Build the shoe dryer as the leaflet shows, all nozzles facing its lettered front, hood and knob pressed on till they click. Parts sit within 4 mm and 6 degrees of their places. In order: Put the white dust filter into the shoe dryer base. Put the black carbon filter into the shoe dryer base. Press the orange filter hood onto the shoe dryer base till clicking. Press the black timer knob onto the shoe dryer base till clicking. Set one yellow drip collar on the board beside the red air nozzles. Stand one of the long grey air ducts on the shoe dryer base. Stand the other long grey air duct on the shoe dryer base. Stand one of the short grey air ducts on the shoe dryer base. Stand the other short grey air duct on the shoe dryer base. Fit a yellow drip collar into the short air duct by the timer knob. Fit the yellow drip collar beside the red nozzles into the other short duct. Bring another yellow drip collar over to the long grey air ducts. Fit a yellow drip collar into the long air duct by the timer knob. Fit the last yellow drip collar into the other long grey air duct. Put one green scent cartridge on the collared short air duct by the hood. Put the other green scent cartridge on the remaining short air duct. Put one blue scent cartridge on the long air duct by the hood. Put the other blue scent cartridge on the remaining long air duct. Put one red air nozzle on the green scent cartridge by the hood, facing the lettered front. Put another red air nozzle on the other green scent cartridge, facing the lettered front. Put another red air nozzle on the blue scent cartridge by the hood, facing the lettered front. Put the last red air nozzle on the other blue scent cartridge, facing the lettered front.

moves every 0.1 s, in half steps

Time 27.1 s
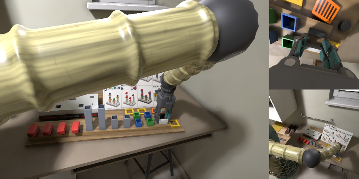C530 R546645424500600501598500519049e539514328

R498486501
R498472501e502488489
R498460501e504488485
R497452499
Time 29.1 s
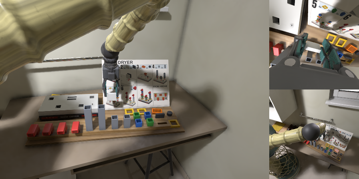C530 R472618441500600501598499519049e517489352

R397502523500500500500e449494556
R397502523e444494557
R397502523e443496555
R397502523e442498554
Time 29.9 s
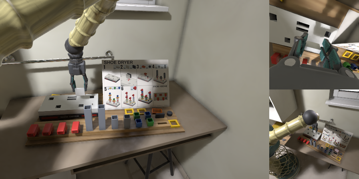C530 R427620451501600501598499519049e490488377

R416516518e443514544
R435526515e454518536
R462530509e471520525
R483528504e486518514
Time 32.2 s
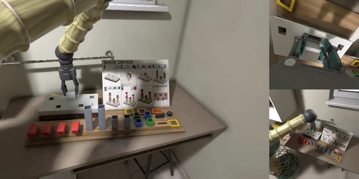C530 R415630455500600501598500519049e478495387

R500510500
R502512499
R502510499
R500510500
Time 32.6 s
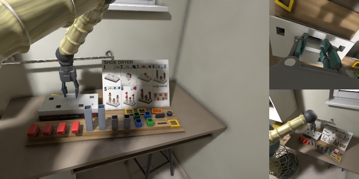C530 R415632455500600501598500519049e478496388

R500512500
R500512500
R499510498
R501510497
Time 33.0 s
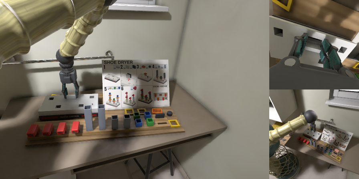C530 R415635455500600501598500519049e477498388

R502510499
R502512499
R502512499
R502510499499502498510
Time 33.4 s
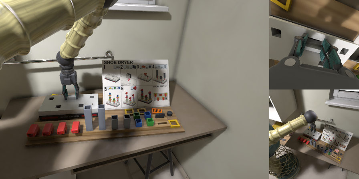C530 R415637455500600501598500519049e477499389

R502504499499500498509
hold
R498500501500500500500
hold
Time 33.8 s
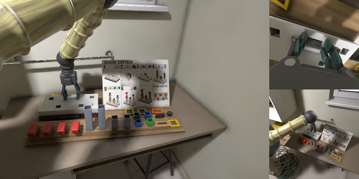C530 R415638455500600500598500519058e476499389

hold
hold
R500484500e508494494
R500464500e511480488
R502442499e512466482
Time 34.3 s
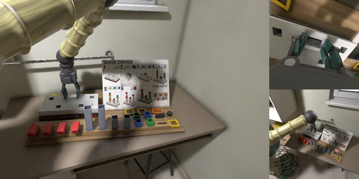C530 R415634455500600501598500519058e477498388

R505426497500500500504e517456474
R525416495e530450463
R549416494e545452453
R574438489e557468449
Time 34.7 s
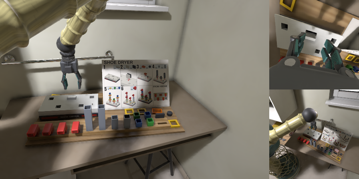C530 R421617454501600501598499519062e484487380

R592464486e565484449
R603490484e567500453
R605506484e564508455
R605518484e560516457
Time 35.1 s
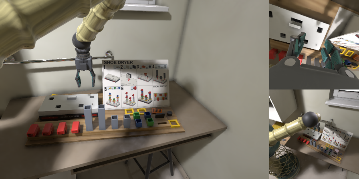C530 R442613451500600501598500519062e498486369

R604518486e556516458
R604520486e555516456
R605520484e553520457
R603518484e549520458
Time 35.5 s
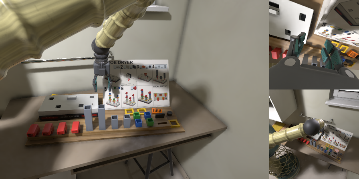C530 R465617447500600501598500519062e511490360

R603518484e546520457
R604518486e544522458
R604518486e543524457
R601518485e538524460
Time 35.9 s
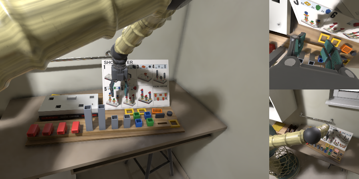C530 R488621444500600501598500519062e521495350

R603520484e535524462
R604518486e533524463
R603518484e531526464
R601518485e528528467
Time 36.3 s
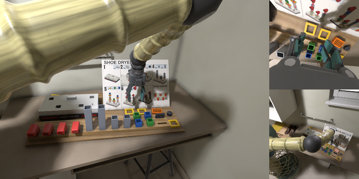C530 R509625441500600501598500519062e529501342

R601518485e525526469
R604518486e524530472
R599518486
R583526487
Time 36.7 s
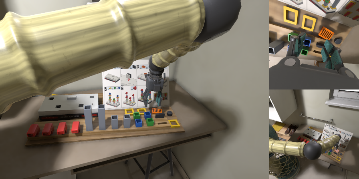C530 R534630438500600501598500519062e534508335

R564530491
R538530496
R518528498
R504518499
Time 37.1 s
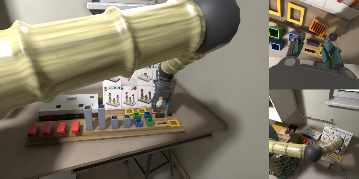C530 R544637436500600500598500519062e535513336

R497508499
hold
hold
hold
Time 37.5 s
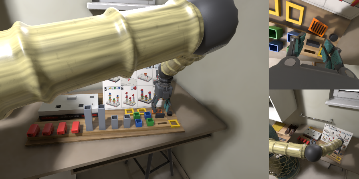C530 R544638436500600501598499519062e535513336

R500500500
hold
R498508501e502510499
R498516501501500502500
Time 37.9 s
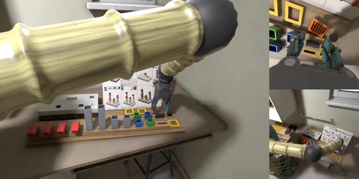C530 R544639436501600501598499519062e535514336

R500522500
R498522501
R497520499
R498512501
